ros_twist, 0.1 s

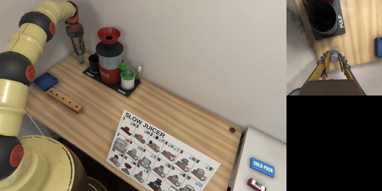R 798 333 105, 0 -1 -100, -94 35 0, 29. Base. Camera 8 -369 904, 61 17 -78, 37 -92 9

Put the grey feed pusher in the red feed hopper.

twist: {linear: {x: -0.001, y: -0.005, z: 0.046}, angular: {x: 0.00, y: 0.00, z: 0.00}}
gripper: {position: 0.021}
cmd_vel: {linear: {x: 0.000, y: 0.000}, angular: {z: 0.00}}
